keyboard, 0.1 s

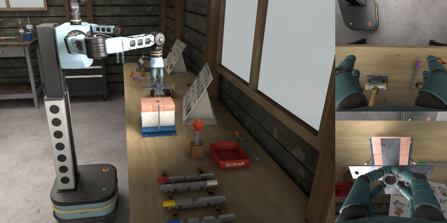R -55 423 1462, 0 100 0, -16 0 99, 0, tips 19 -8 129, 19 8 129, -19 13 131, -19 -14 131. L -355 465 2201, 0 100 0, -16 0 99, 112, tips 19 79 124, 19 -78 124, -19 -78 124, -19 79 124. Base. Camera 677, 0 37 93, 100 0 0

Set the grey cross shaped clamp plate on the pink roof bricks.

R> f2
